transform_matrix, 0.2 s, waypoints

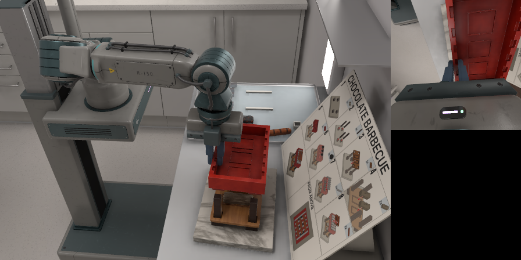R 465 -426 1053, 0 0 -100, 100 -8 0, 10. Base. Camera 521 -1031 1637, -12 76 -63, 99 12 -5
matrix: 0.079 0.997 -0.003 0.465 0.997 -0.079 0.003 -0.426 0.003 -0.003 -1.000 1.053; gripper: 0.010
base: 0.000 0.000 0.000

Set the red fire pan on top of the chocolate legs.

matrix: 0.078 0.997 0.004 0.461 0.997 -0.078 0.002 -0.436 0.002 0.003 -1.000 1.050; gripper: 0.000
